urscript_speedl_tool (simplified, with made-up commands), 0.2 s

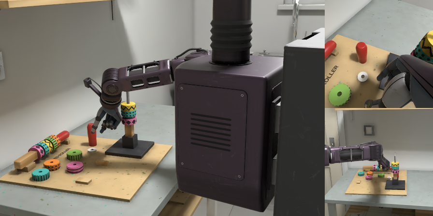R -215 437 1215, -51 85 -10, 35 32 88, 26, tips 13 13 104, 13 66 105, 5 37 63, -8 34 56, -18 33 50. Base. Camera 541, -1 29 96, 100 2 0

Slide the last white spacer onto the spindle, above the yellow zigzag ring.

speedl(in_tool([0.029, 0.101, 0.121, -0.69, 0.24, 0.05]), a=5)
rq_move(174)
set_thumb([0.000, 0.000, 0.000])
set_index([0.000, 0.000, 0.000])
set_middle([0.000, 0.000, 0.000])
set_ring([0.000, 0.000, 0.000])
set_little([0.000, 0.000, 0.000])
set_base([0.000, 0.000, 0.00])
